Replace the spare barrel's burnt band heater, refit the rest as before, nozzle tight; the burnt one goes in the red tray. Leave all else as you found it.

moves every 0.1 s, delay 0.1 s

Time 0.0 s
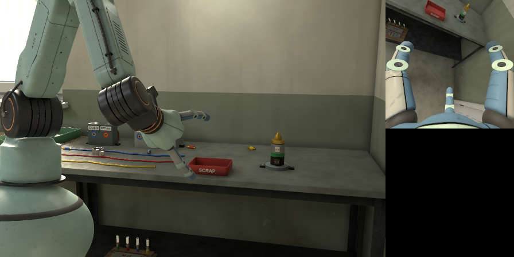C510 R497550481538548579590502456142t500418647i571541647m429541647e440453475

hold
B501499500
B504495501
B508489502
B513483503
B517478504
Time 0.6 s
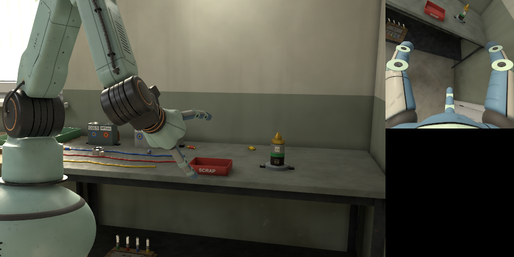C510 R501550483538548579590502456142t500418647i571541647m429541647e445453477

B520474505
B523471506
B525468506
B527466506
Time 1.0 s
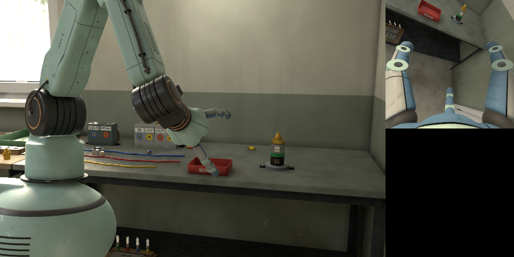C510 R513550490537548580590502457142t500418647i571541647m429541647e455453483

B527465507
B528464507
B528465507
B527467506
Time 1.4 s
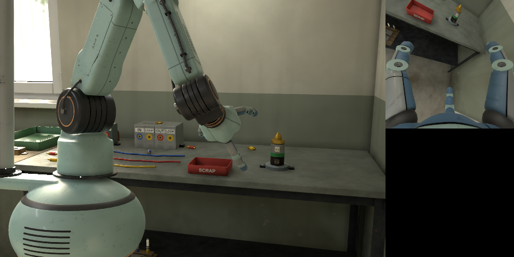C510 R531550501535548580591502459142t500418647i571541647m429541647e473453492

B525468506
B523470506
B520474505
B517478504
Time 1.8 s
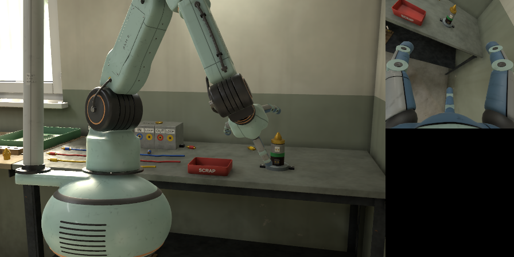C510 R547550511533548581592502461142t500418647i571541647m429541647e490453502

B513483503
B510488502
B505494501
hold
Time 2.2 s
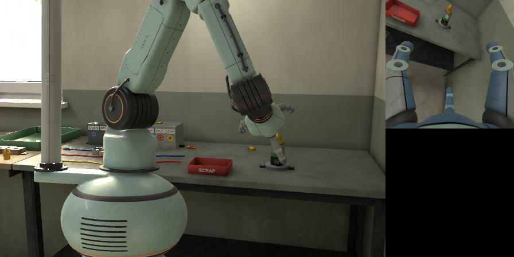C510 R556550517533548581592502462142t500418647i571541647m429541647e499453507

hold
hold
hold
hold
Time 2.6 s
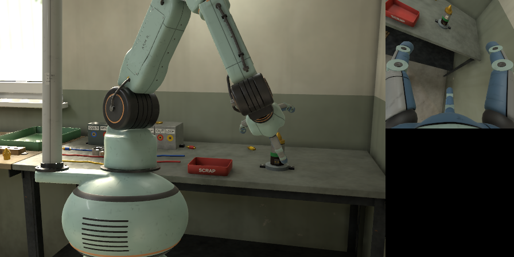C510 R556550517533548581592502462142t500418647i571541647m429541647e499453507

R505502513496498504500t500511500i491495500m509495500
R510503528492497507500t500512500i490494500m510494500
R515504539489496510500t500511499i491495499m509495499
R517505544487495512500t500507499i491495499m509495499
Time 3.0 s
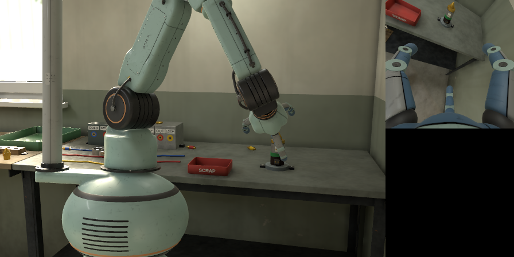C510 R558551523528554579593505464130t500427647i563536647m437536647e499452513

R517505546486494512500t500506500i490494500m510495500
R517504547486494512500t500505500i489494500m511494500
R518503550486495511500t500506500i490494500m510494500
R518503553485496509500t500507500i496498500m504497500
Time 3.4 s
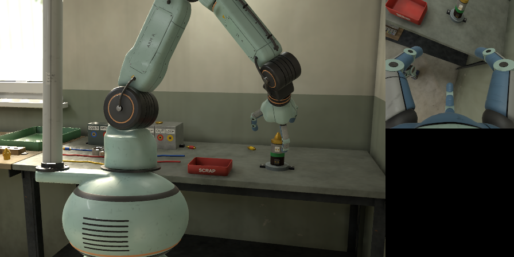C510 R565554543510574567594515470106t500436647i552530647m448530647e499450528

R518501553484498507500t500508500i497498500m503498500
R517500553484499506500i499500500m501500500
R516499555484499505500i488493499m512493499
R515499556485499504500i499499500m501499500
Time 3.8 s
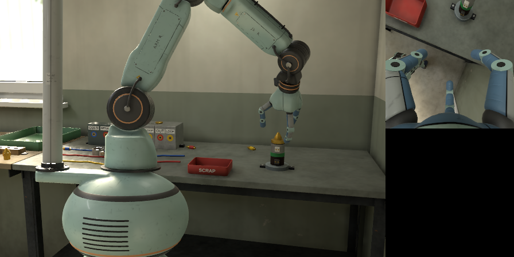C510 R573555569496590544594519470091t500445646i546527647m454527647e502453544

R514499555486500502500t500502500i497498500m503498500
R511500555487501501500t500502500i504503500m496503500
R509500556489501499500t500502500i503502500m497502500
R508500557490501498500
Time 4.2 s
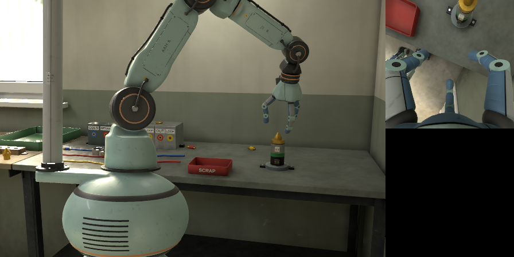C510 R577555590493597525593515467085t500447646i542524646m458524646e506457553

R507500556490501497500
R506502555490501497500
R506511552491501498500
R505522544492501498500
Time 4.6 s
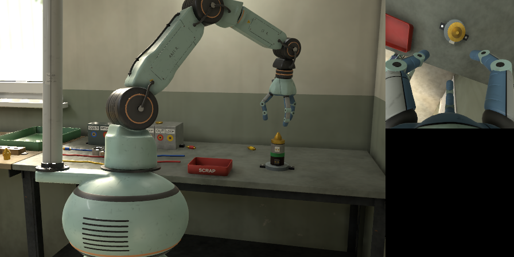C510 R580555614498600509593505464088t500448646i545526646m455526646e510467568

R504531529495501498500
R502535516498501499500
R501531506
R500522501
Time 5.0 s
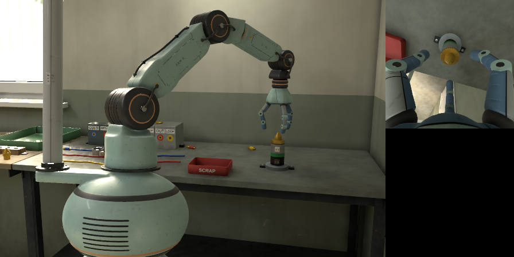C510 R582568628500600500593500462088t500448646i545526646m455526646e515479579

R499512499
hold
hold
hold
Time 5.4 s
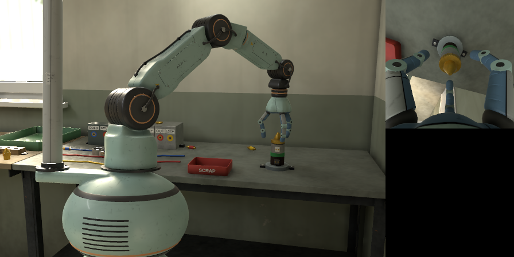C510 R582574628500600500593500462088t500448646i545526646m455526646e516481580

R501505499t500506500i495497500m505497500
R502510498t500512500i490494500m510494500
R501509497t500512500i490494500m510494500
R501506498t500512500i490494500m510494500
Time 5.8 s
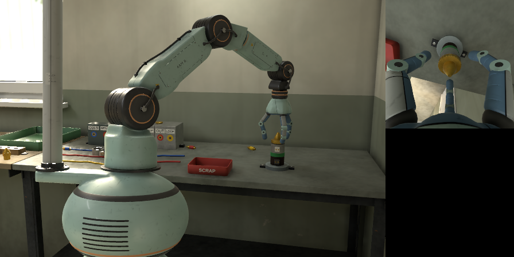C510 R582577628500600500593500462073t500456647i539522647m461522647e517482580

Rt500512500i490494500m510494500
Rt500512500i490494500m510494500
R500500500500498500500t500511500i490494500m510494500
R500500500500495500500t500502499i498499499m502499499
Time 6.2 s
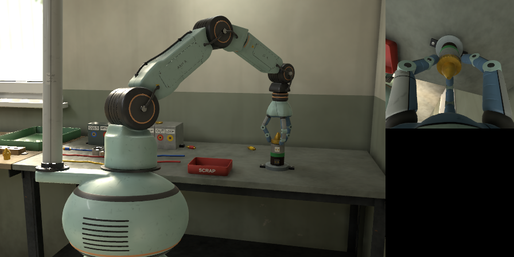C510 R582578628500600500593500463046t500469647i527516647m473516647e517482580

R500500500500490500500t500512495i487492494m515492494
R500501500500485500500t500523489i474484485m528484484
R500500500500477500500t500528486i469480480m534482479
R500499499500469499500i472479481m535484479
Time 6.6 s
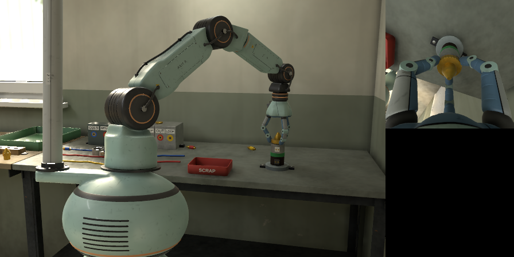C510 R582578628500600500597500476043t500471646i523516645m472513646e517482580

R501499499500459499500i474478482m536485479
R501499499500451500500
R501499499500448500500
R501499500500448499500i471481481m532483480
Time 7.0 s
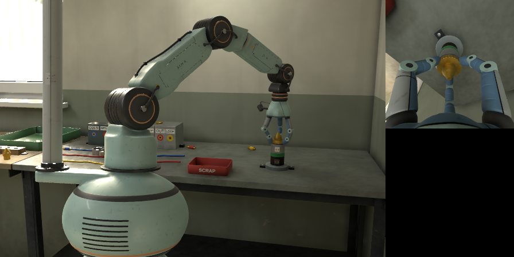C510 R582578628500600500595500532041t500471646i524514645m475515646e517482580

R501499500500448499500
R501499500500449500500i468483481m530481481
R501499501500449500500
R501499501500449499500
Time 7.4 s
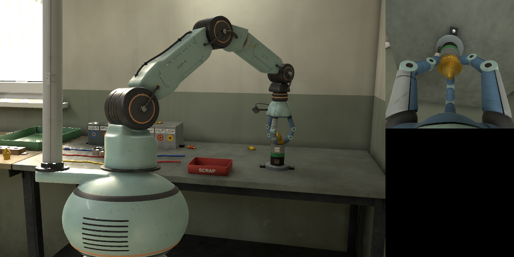C510 R582578627500600500544500590041t500472646i526513645m476516645e517482580

R500499500501449499500
R501499500501449500500
R501498501500449500500
R501498501500450499500
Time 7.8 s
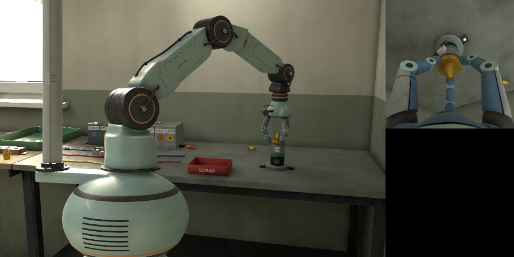C510 R582578627499600500468500595041t500472646i525514645m476515645e517482580

R500498500501449499500
R500497500501448499500
R501497500500449499500m530480481
R500497501500449499500
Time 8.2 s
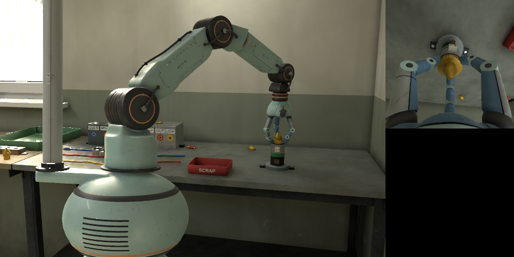C510 R582578627500600500411500546041t500472645i525514645m476516646e517482580

R500496501500450500500
R501496500500453500500
R501496500501470500500
hold
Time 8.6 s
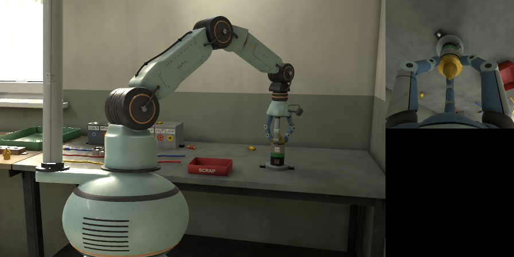C510 R582577627500600499404500473041t500472645i525515645m475515646e517482580

hold
hold
R500497500t500513495i483489492m517489492
R500497500500503499500t500499500i499500500m501500500
R500498500500505500500t500498500i502501500m498501500
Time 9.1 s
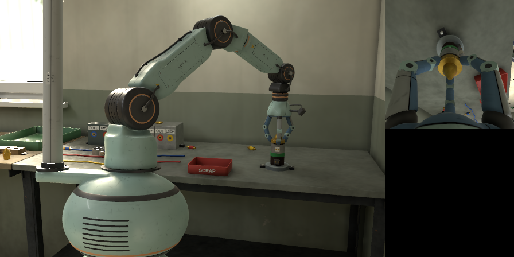C510 R582577627500600500407500464042t500472646i525515645m475515646e517482580

R500499500500508500500t500496500i503502500m497501500
R500500500500526500500t500496500i503502500m497501500
R500501500500544500500t500497500
R500501500500552500500t500498500m497501500
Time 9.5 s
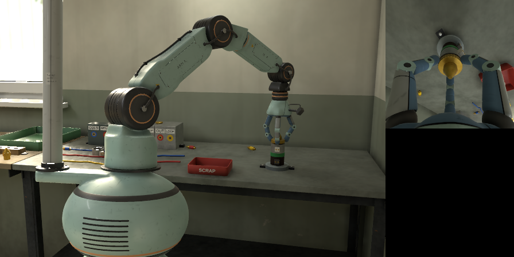C510 R582577628500600500401500484050t500468646i528517646m472517646e517482580

R500500500500553501500t500498500i502501500
R500500500500553501500
R500501500500553500500m499500500
R500501500500554500500t500499500m499500500
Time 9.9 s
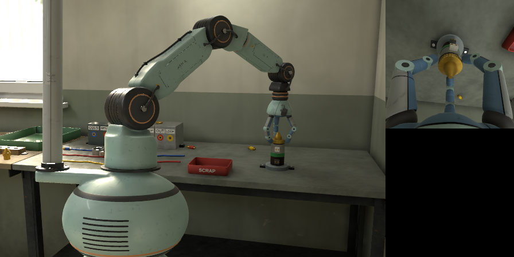C510 R582577628500600500420500559055t500465646i530518646m469518646e517482580

R500500500500553500500
R500499500500553501500t500499501
R500499500500553501500
R500500500500554500500
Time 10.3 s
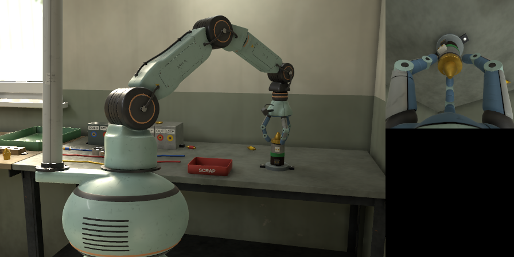C510 R582577628500600500488500599056t500464646i531518646m469518646e517482580

R500501500500553500500
R500500500500553500500
R500500500500555501500
R500500500500553501500
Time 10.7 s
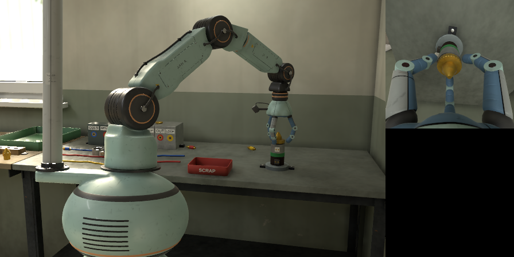C510 R582577628500600500564500577057t500463647i531518646m469518646e517482580

R500500500500552500500
R500500500500554500500
R500500500500553500500
R500500500500554500500
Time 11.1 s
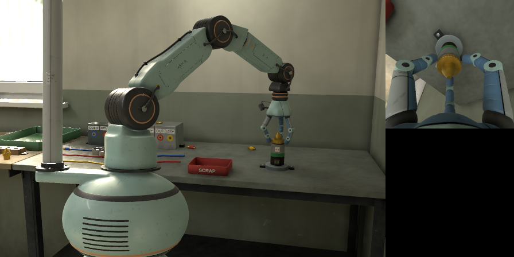C510 R582577628500600500600500507057t500463647i531518646m469518646e517482580

R500500500500554500500
R500500500500554500500
R500500500500553500500
R500500500500553501500
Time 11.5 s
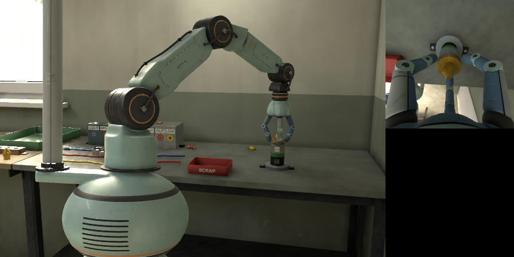C510 R582577628500600500566500425057t500463647i531518646m469518646e517482580

R500500500500554501500
R500500500500553500500
R500500500500554500500
R500500500500554500500
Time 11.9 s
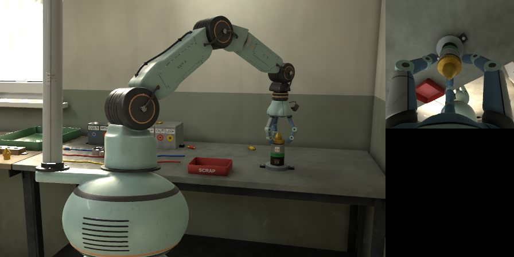C510 R582577628500600500490500400057t500463647i531518646m469518646e517482580

R500500500500550500500
R500500500500530500500
R500499500500511500500
hold
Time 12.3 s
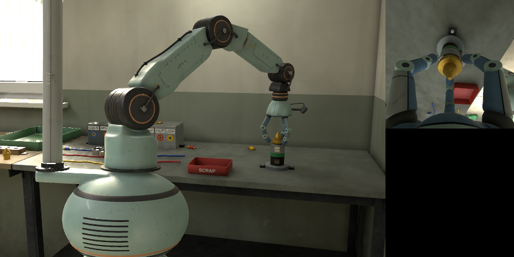C510 R582577628500600500438500421057t500463647i531518646m469518646e517482580

R500500500
Rt500506500i496497501m505497500
R499500500499499500500t500512500i491494501m510494500
R499500500500498500500t500512500i490494500m510494500
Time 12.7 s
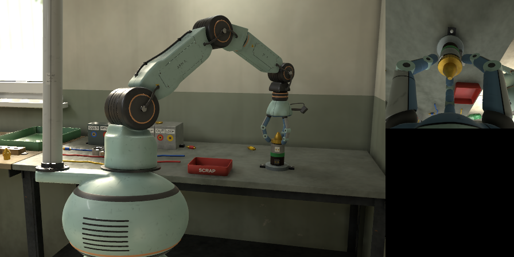C510 R582577627500600500437500422051t500467647i529517647m471517646e517482580

R500500500500496500500t500503498i496498498m504498498
R500500500500492500500t500513494i483490492m517490492
R500501500500474500500t500523488i472483483m529484483
R500500500500456500500t500527486i468481479m534481479
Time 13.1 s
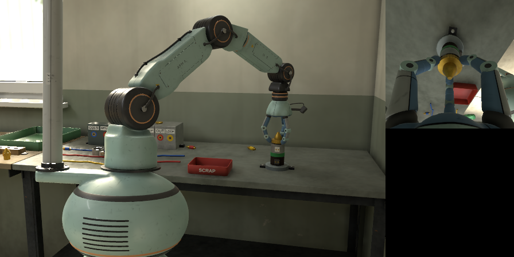C510 R582577628500600500454500411042t500472646i525515646m474514646e517482580

R500499500500449500500
R500499500500446500500t500526487
R500499499500447500500
R500499499501447500500
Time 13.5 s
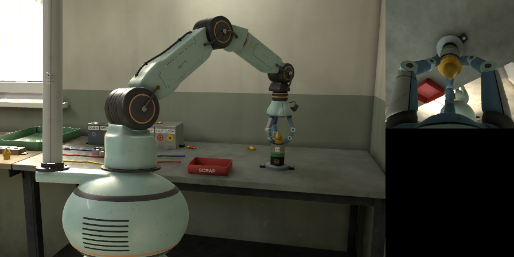C510 R582577628500600500521500402041t500472645i525515646m474514646e517482580

R500499499501445500500
R500499499500445499500
R501499500500446499500
R501499500500446500500
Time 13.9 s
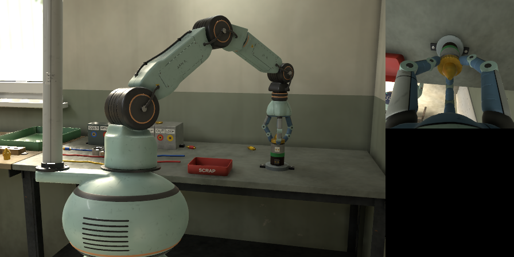C510 R582577628500600500586500449041t500472645i525514646m475514646e517482580

R501499499500447500500
R501499500501446500500
R501499500501447500500
R501499500500447499500
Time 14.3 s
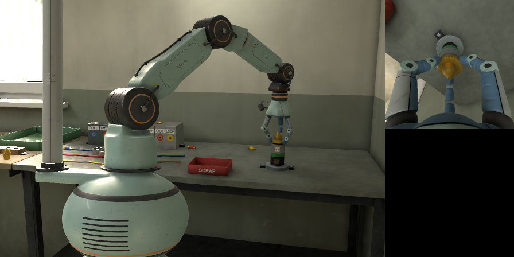C510 R582577627500600500596500527041t500472646i525514646m475514646e517482580

R501499500500446499500
R501499500500447500500
R501499500500447500500
R501499500500447500500
